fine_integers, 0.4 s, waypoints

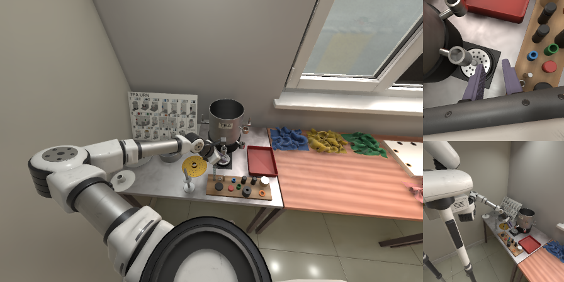R 683 -95 125, 20 -57 -80, -94 -33 0, 28. Base. Camera 248 -7 744, 67 -5 -74, -8 -100 0
68293,-9525,12451,21815,-15497,7277,2795,0,0,0

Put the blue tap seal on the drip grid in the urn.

61751,-14673,9577,25575,-13384,5577,2795,-5,-3,1
